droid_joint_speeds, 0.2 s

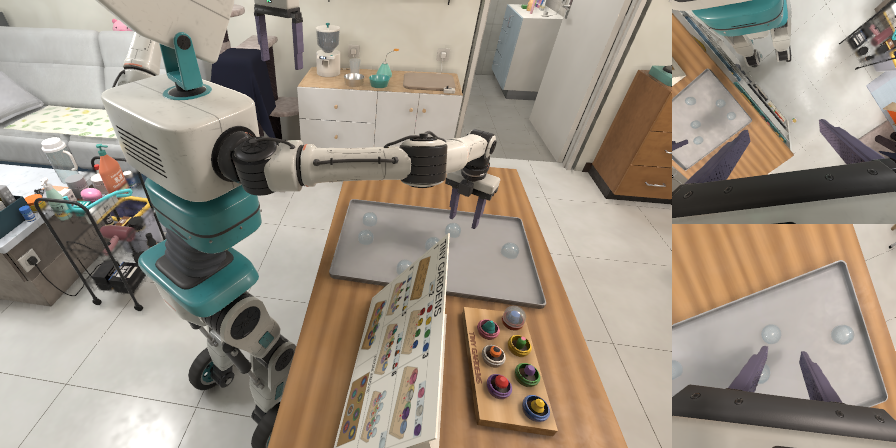R joints 98 57 -117 62 -77 67 4, 559 -499 97, 13 0 -99, -2 -100 0, 59. L joints 143 15 -113 72 140 -102 51, 432 89 468, 0 0 -100, 0 100 0, 128. Torso joints 386. Base. Camera -345 -760 781, 60 50 -63, 64 -77 0

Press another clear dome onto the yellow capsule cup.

[-0.26, -0.54, 0.07, -0.47, 0.11, -0.05, 0.21, 0.54, -0.01, 0.00, 0.00, -0.01, 0.00, 0.00, 0.00, 0.00, 0.000, 0.000, 0.000, 0.00]
